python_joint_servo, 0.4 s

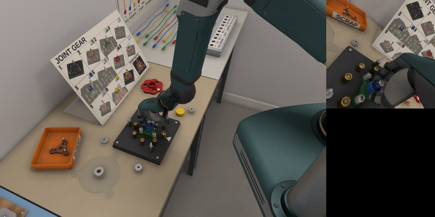R joints -45 57 117 -31 0, 395 360 66, 0 0 -100, 70 71 0, 22, tips 16 27 124, 24 65 126, 7 63 125. Torso joints 836. Base. Camera -177 401 733, 69 -11 -72, -15 -99 1
arm.servo_j([-0.791, 0.992, 2.045, -0.539, -0.003])
arm.gripper.move(0.022)
arm.move_thumb(0.016, 0.027, 0.124)
arm.move_index(0.024, 0.065, 0.126)
arm.move_middle(0.007, 0.063, 0.125)
torso.move(0.836)
base.move(0.000, 0.000, 0.000)

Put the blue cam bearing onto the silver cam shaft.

arm.servo_j([-0.791, 1.034, 2.021, -0.557, -0.003])
arm.gripper.move(0.006)
arm.move_thumb(0.016, 0.037, 0.122)
arm.move_index(0.023, 0.059, 0.124)
arm.move_middle(0.007, 0.060, 0.124)
base.move(0.000, 0.000, 0.001)
